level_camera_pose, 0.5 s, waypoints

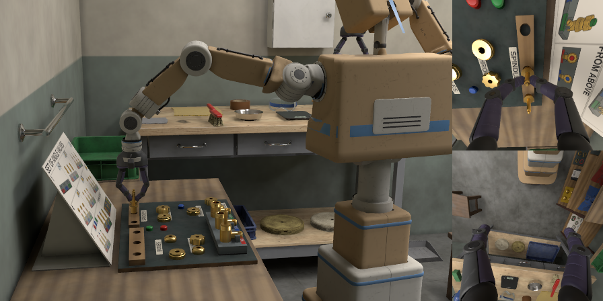R 467 156 2115, 0 100 0, -95 0 -30, 126, tips 0 -74 146, 0 74 147. L -280 533 1636, 0 100 0, -99 0 -15, 5, tips 0 10 146, 0 -11 146. Base. Camera 609, 0 23 97, 100 -1 0
R617539779500600500405500470126t500500500i500500500 L430633659500600500401500485005t500500500i500500500 B500500500

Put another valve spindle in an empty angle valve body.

L446623650500600500401500485000t500490495i500516493
